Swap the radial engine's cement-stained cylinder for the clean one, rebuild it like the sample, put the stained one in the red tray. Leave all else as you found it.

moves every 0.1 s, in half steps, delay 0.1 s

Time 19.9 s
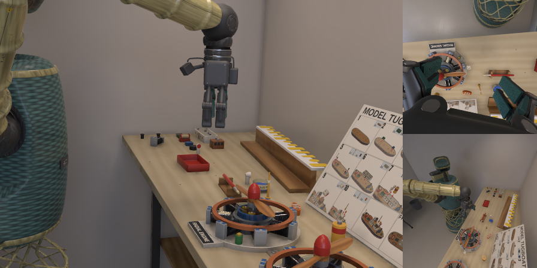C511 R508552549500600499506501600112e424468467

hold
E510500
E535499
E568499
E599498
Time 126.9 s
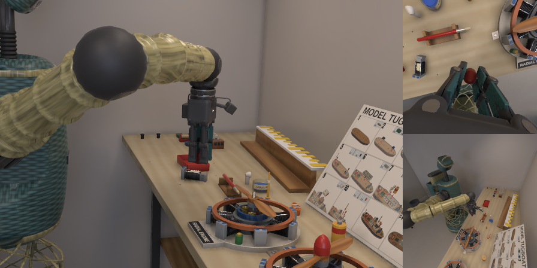C511 R502577568500600501478501403024e465511455

R567502400498450498500e465556447
R564502402498450500500
R564500402498450500500
R564500402498450498500
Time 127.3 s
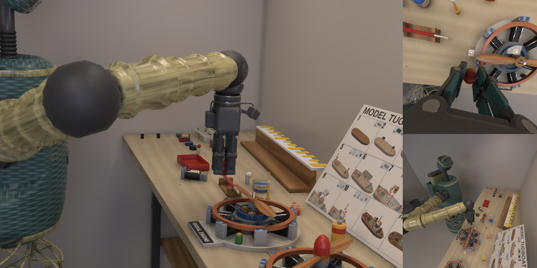C511 R517577546499600501516501401024e457524442

R561502408498452498500
R554502417498458498500e483534479
R541500439498468498500
R525500463498480498500
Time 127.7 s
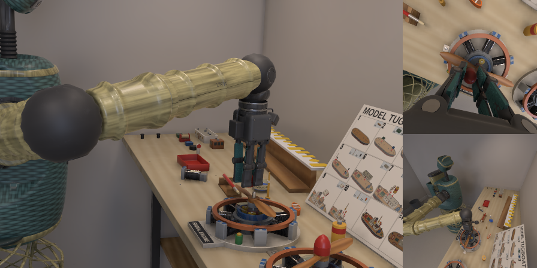C511 R529577526500600501548501412024e451532436

R512500486
R503500496498498500500
hold
hold
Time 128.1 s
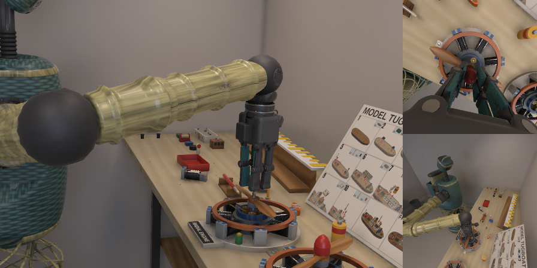C511 R532577523500600500553500415024e450533435

R500498502
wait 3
R500500502
R499502504
R499506504
R500508502
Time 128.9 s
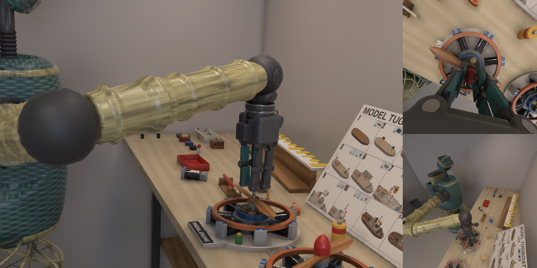C511 R532578523500600500553500415024e450533435

R498508502
R498508502
R500510502
R500510500
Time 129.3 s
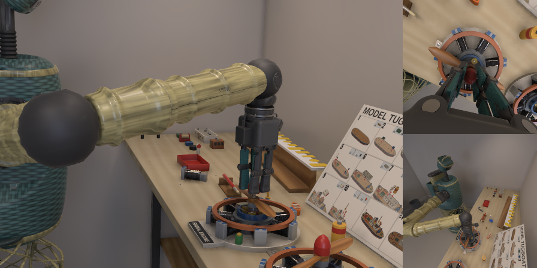C511 R532580523500600500553500415024e450534435

R500508500
R500498502
hold
hold
